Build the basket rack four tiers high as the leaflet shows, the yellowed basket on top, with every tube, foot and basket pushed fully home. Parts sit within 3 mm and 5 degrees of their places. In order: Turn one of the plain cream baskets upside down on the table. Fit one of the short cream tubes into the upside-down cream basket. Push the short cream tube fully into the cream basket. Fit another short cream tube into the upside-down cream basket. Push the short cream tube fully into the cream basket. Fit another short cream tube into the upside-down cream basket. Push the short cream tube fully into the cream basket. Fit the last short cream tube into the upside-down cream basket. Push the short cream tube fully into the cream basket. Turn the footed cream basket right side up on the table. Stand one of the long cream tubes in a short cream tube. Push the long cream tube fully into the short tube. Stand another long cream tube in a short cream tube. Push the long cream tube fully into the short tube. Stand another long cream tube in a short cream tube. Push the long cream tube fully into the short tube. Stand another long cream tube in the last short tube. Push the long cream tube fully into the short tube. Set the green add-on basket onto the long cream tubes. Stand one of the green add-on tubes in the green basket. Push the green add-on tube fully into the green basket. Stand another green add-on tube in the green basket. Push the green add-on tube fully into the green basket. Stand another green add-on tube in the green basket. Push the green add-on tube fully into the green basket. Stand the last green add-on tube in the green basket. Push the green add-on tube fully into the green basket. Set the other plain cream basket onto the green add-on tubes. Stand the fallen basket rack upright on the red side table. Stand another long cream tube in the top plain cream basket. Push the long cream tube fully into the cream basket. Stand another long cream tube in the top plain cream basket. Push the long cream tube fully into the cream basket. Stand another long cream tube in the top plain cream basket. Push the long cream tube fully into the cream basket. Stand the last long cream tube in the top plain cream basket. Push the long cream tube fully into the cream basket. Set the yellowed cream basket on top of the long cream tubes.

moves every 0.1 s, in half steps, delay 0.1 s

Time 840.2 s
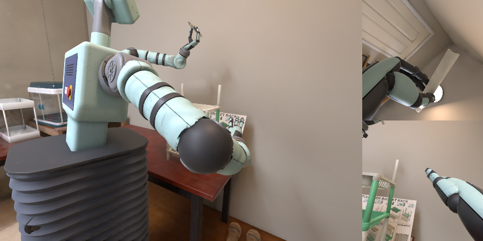C513 R546554424487539591558428539024t547587563i522618584m504629585e504525318 L516433514502400497424497565012t512476605i520452605m505452605e423466533

R489474517514474477500 L507528436537496500500
R491476518514474477500 L508532438539496501500
R491476518512472477500 L507534440538496498500e519480480
R489474517510472476500 L508536445538496496500
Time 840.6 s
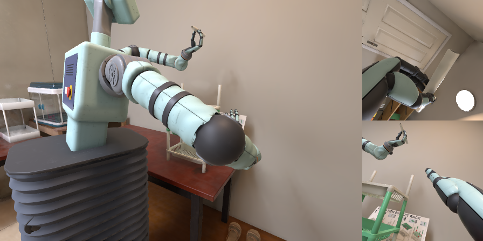C513 R544549428475533591536416540024t547587563i522618584m504629585e511524324 L519440499503405469422478559012t512476605i520452605m505452605e426463531

R491474518509472478500 L507540447538496496500
R490474520511472479500 L505542450536496496500
R490474520510472476500 L506544455536496496500
R490474520510472476500 L505546457538496496500
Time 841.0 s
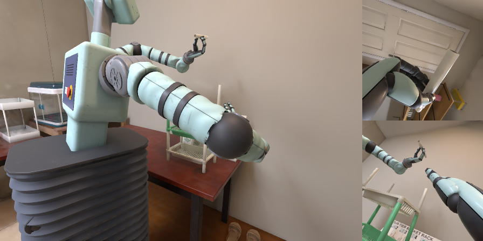C513 R542544432461531587511408538024t547587563i522618584m504629585e518524331 L522451487502417444420465549012t512476605i520452605m505452605e429460527

R488474519509472478500 L505548457539496495500
R488474519507472477500 L505550461537496494500
R489472521507472477500 L506550466537498494500
R489472521505472478500 L507552468537498494500e525488471
